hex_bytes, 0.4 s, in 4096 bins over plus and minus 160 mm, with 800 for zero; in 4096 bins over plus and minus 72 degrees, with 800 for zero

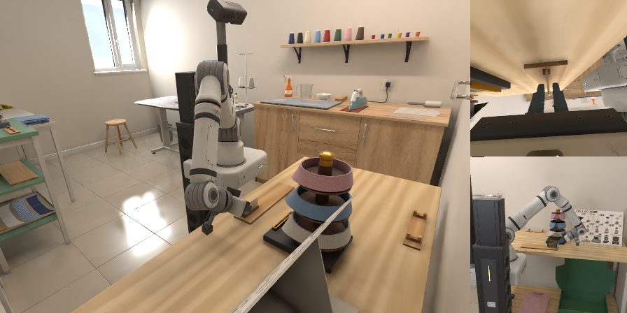R 20 455 717, 51 57 65, -78 -1 63, 14. Base. Camera 500, -1 36 93, 100 3 0

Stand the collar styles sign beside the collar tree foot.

808804806800800800FFF800800800
